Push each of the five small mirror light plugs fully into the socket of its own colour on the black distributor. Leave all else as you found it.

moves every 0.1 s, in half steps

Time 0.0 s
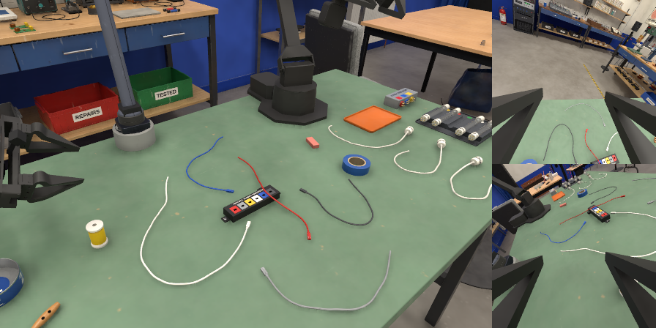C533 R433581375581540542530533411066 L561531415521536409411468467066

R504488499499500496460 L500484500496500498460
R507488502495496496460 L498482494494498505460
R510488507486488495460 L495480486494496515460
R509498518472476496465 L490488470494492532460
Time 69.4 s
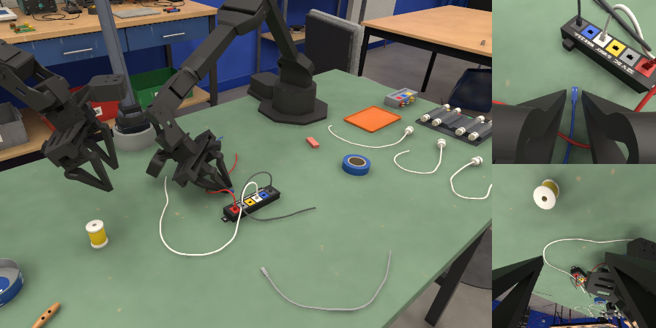C533 R445588376547588507486500599066 L492614401564576489482500402016

L493494500497502502500
L494500502
L494504502
hold
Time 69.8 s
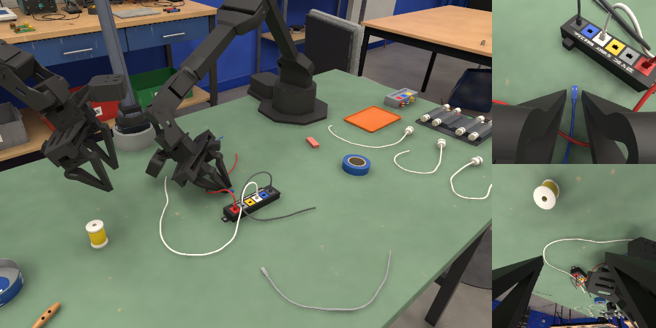C533 R445588376547588507486500599066 L492614401564576488482499402016

hold
L494504502500500503484
hold
hold
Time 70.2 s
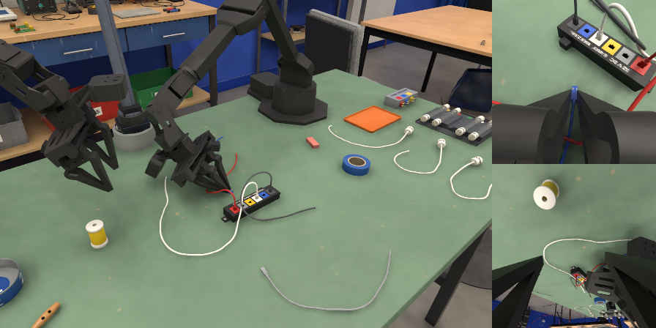C533 R445588376547588507486500599066 L492614400563576486481498402006

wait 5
L492478496496500505500
L489454486490500510500
L495432479492498513500
R506480498 L504414475499496518500
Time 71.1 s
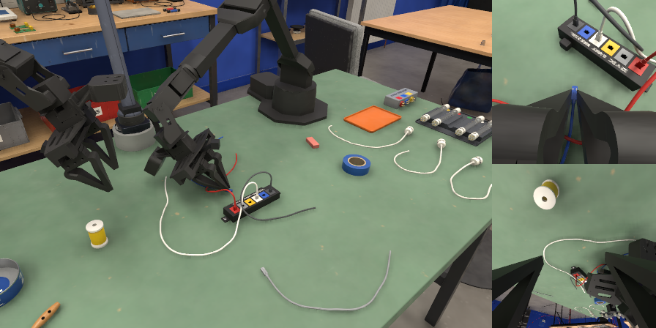C533 R445588376547588507486500599066 L491612400562577486481498402005

R520484500 L527402473517496527500
R539490506 L554402475535494534500
R564496515 L572400479551496545500
R583500525 L576402486559502556500
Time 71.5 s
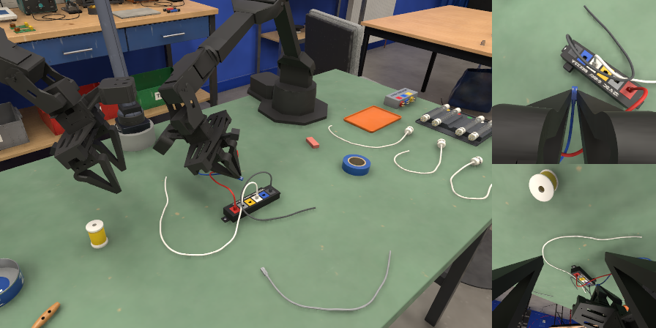C533 R449589376547588506487500599066 L497604399552585503480516403005

R592504534 L566412488562510566500
R592504534 L553430488559516576500
R575500527 L536452485550522585500
R554494519 L524478482545526594500
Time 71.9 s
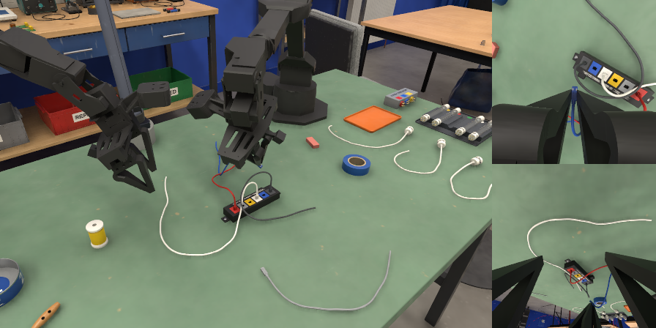C533 R461593382546588507486500599066 L508595398514592537457539419005

R536488511 L515498474535530601500
L511504467526528605500
L511508467513524602500
L511510472505518591500
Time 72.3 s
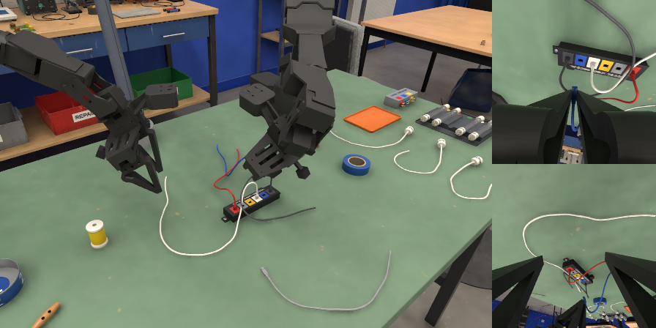C533 R463594382546588506486500599066 L510599394472580553428519434005

L507520482500512570500
L500530493497506547500
L491532502496504525500
L486530508498504511500
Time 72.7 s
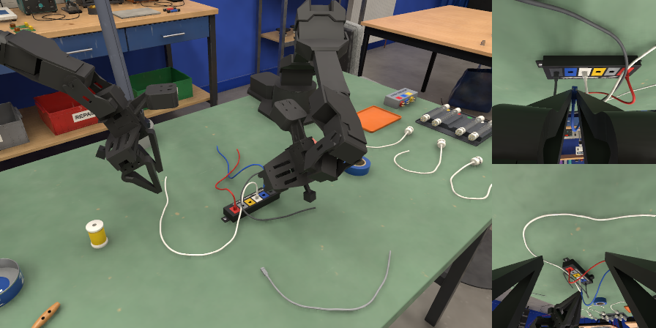C533 R463594382546588506486500599066 L511605393456571554422500437005

L489518508
L491508504
hold
hold
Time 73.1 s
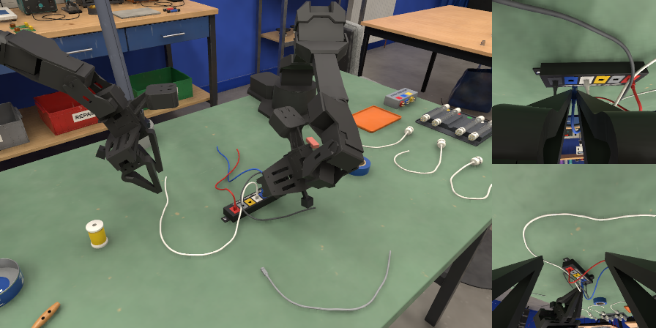C533 R463593382546588506486500599066 L510607394455571555422500437005

hold
hold
L494492499502502499500
L496494498505502496500
L496496501506502498500
